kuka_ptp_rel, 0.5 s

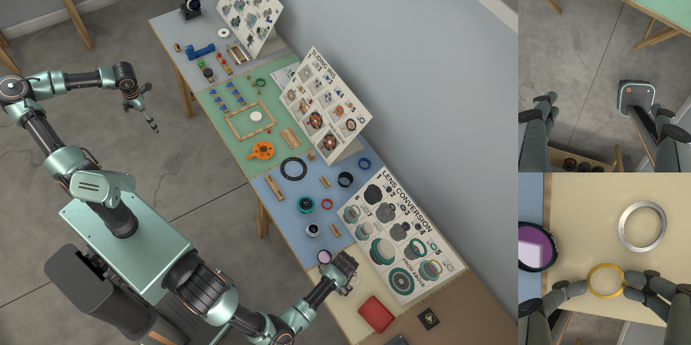R joints 7 38 84 38 -92 91, 445 -472 1, 0 0 -100, -7 -100 0, 44, tips 0 -30 130, 12 32 131, -12 31 131. L joints -6 106 119 -80 77 -61, 394 423 274, 0 0 -100, 0 -100 0, 126, tips 0 75 145, 12 -74 147, -12 -74 147. Torso joints 804. Base. Camera -11 -474 1535, 36 29 -88, 65 -76 1

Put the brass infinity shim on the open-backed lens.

R: PTP_REL {A1 -3.79, A2 3.41, A3 20.25, A4 -1.55, A5 -1.18, A6 11.81}
R: GRIP(29.4)
L: PTP_REL {A1 0.25, A2 -0.43, A3 0.01, A4 -0.25, A5 0.40, A6 0.01}
